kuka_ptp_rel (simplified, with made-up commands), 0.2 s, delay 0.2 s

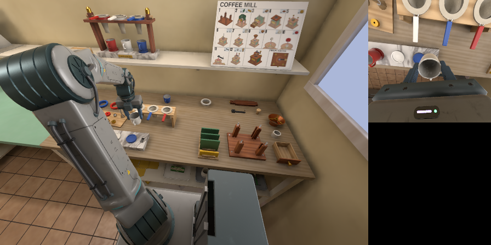R joints 37 21 -34 106 13 58 2, 254 -423 1034, -1 0 -100, -98 -20 1, 53. Torso joints 521. Base. Head -83 46. Camera -67 70 1533, 8 -69 -72, -99 -12 0

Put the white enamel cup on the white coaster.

PTP_REL {A1 -3.80, A2 2.53, A3 0.98, A4 -1.85, A5 1.66, A6 -0.52, A7 7.65}
GRIP(43.5)
